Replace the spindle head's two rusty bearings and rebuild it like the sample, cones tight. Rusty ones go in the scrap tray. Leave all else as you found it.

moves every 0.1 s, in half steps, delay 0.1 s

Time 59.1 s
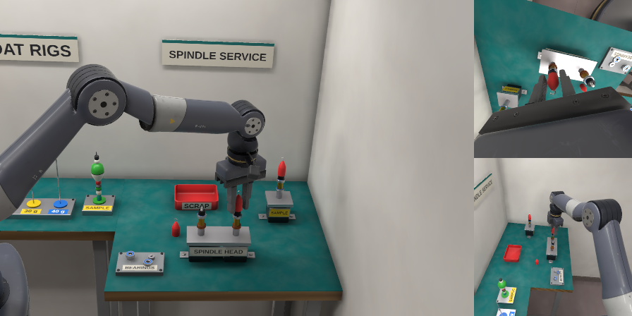C528 R511693548499600500412499453028e439610512

R501498498498606499500
R498498499498608499500
R498500499498608499500
R498498499500608500500
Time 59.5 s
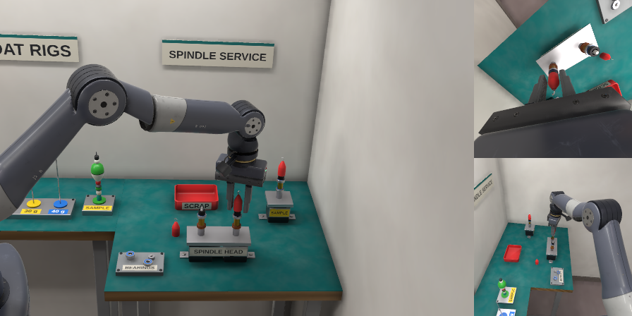C528 R511693548500600500405500531028e439610512

R499498497500600500500
R499498497500562500500
hold
hold
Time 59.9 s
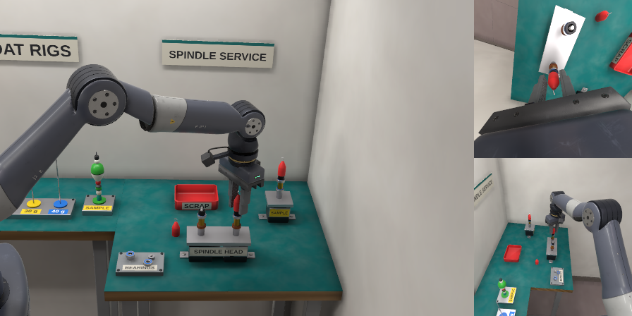C528 R511693548499600500438499578028e439610512

R498498499498500499472
hold
hold
hold
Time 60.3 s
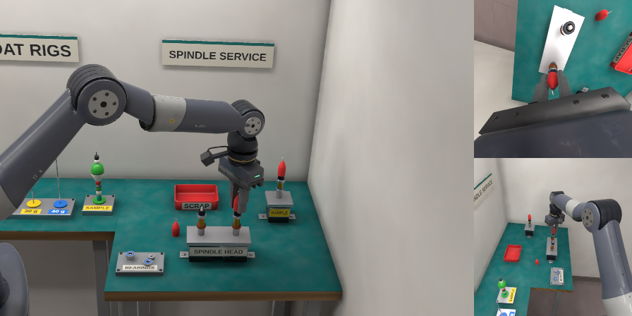C528 R511693548500600499438500578020e439610512

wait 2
R499498497503454499500
R499496497503408499500
R499494497502390501500
R499494497502388501500
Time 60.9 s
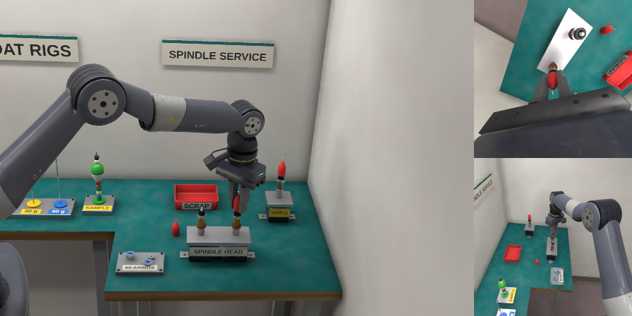C528 R511693548500600499415500553019e439610512

R499492497502388501500
R499492497503388502500
R499492497503390502500
R499492497501390503500
